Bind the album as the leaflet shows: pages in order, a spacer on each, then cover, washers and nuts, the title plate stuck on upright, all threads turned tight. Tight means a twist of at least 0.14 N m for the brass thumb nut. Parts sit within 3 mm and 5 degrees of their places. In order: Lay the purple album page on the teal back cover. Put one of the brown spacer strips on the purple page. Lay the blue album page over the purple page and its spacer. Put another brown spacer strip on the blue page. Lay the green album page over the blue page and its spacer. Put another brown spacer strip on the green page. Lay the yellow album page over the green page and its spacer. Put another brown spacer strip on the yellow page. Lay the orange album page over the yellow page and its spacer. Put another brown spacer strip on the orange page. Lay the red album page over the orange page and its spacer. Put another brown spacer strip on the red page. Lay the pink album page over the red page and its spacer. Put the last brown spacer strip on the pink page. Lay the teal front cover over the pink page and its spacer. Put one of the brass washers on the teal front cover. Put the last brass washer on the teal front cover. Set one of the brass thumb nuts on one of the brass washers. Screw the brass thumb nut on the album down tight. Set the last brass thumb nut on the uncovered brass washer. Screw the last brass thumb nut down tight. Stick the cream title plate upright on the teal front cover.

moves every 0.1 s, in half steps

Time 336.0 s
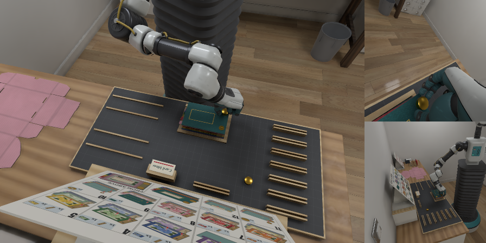C558 R535666361500600499594501535025t515527625i523567626m506567626r490541566l479539559e460616409

R503494503503426499500t500505500i500494500m500494500
Rt500500499i500494500m500494500
Ri500494500m500494500
Rt499507498i500498499m500498499
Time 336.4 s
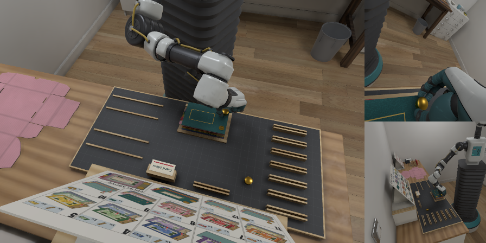C558 R535666361501600500578500563019t516527625i524561626m506561626r490541566l479539559e470618406

Rt500515497i499496498m500496497r500500498l500501499
Rt501522494i499493497m500493496r500500497l501500497
Rt501522494i498491497m500491496l501500497
Rt501520494r500500497l501501497
